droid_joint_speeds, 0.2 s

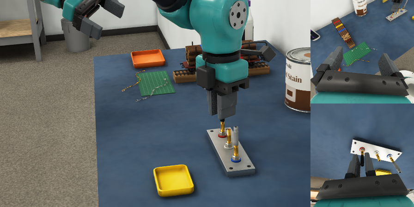R joints -22 62 73 -23 55 -168, 735 -2 70, 0 0 -100, 40 -91 0, 16. L joints 27 21 114 86 35 22, 555 368 177, 75 -45 -49, -62 -73 -28, 94. Camera 483 -888 475, 13 91 -39, 98 -16 -6

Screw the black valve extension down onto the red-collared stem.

[0.00, 0.00, 0.00, 0.00, 0.00, -0.01, 1.00, 0.00, 0.00, 0.00, 0.00, 0.00, 0.00, 0.00]
